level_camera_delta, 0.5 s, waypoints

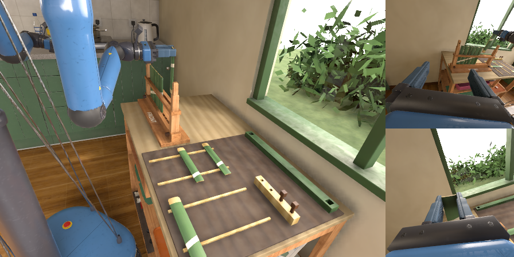R -72 203 947, 95 -2 31, 31 13 -94, 34. L -646 295 1278, 98 14 10, 11 0 -99, 94. Base. Camera 589, 4 52 86, 100 -7 0

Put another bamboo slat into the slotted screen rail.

R465509532491490498490 L500500500 B500500500
